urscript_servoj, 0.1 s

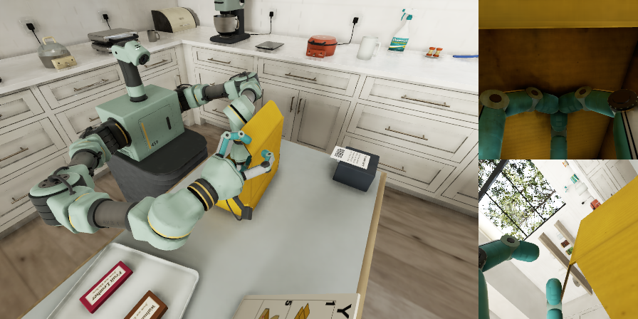R joints 109 40 -102 61 -5 70 -31, 634 -131 252, 17 98 9, -93 19 -31, 45, tips 0 -30 133, 25 20 133, -28 10 132. L joints 110 11 -94 82 -113 104 73, 548 -12 14, 20 -5 -98, 81 57 13, 0, tips 0 8 130, 6 -4 130, -7 -3 132. Torso joints 76. Base. Camera 812 -484 555, -41 64 -64, 84 54 -1
servoj([1.9033, 0.7013, -1.7780, 1.0709, -0.0956, 1.2169, -0.5492]) # right
rq_move(174) # right
set_thumb([0.000, -0.030, 0.133]) # right
set_index([0.025, 0.020, 0.133]) # right
set_middle([-0.028, 0.010, 0.132]) # right
servoj([1.9192, 0.1869, -1.6350, 1.4333, -1.9750, 1.8185, 1.2742]) # left
rq_move(255) # left
set_thumb([0.000, 0.008, 0.130]) # left
set_index([0.006, -0.004, 0.130]) # left
set_middle([-0.007, -0.003, 0.132]) # left
set_torso([0.076])
set_base([0.000, 0.000, 0.0000])

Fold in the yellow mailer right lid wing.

servoj([1.8434, 0.6876, -1.7015, 1.0312, -0.1582, 1.3009, -0.7806]) # right
rq_move(199) # right
set_thumb([0.000, -0.026, 0.130]) # right
set_index([0.020, 0.011, 0.129]) # right
set_middle([-0.019, 0.011, 0.129]) # right
servoj([1.8983, 0.1912, -1.6379, 1.4559, -1.9920, 1.7967, 1.3042]) # left
rq_move(254) # left
set_thumb([0.000, 0.008, 0.132]) # left
set_index([0.005, -0.007, 0.131]) # left
set_middle([-0.005, -0.001, 0.131]) # left
set_base([0.000, 0.000, 0.0003])
